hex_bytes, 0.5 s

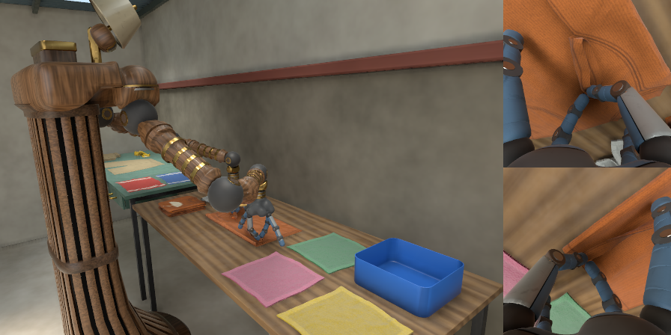R 14 615 1371, -1 100 0, 73 0 68, 0, tips 0 -12 177, 131 0 169, 0 8 174, -130 0 169. L -111 616 1709, 0 100 0, -82 0 -57, 2, tips 0 13 176, 130 0 169, 0 -9 174, -133 0 169. Base. Camera 649, -1 22 98, 100 4 0

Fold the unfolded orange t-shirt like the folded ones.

7EF86E802800800800DCF8007CA80385B8007B28008398087AA8007C68077907FF800800800DB680083E8098658007AC8007B88087CD8007D8800800800
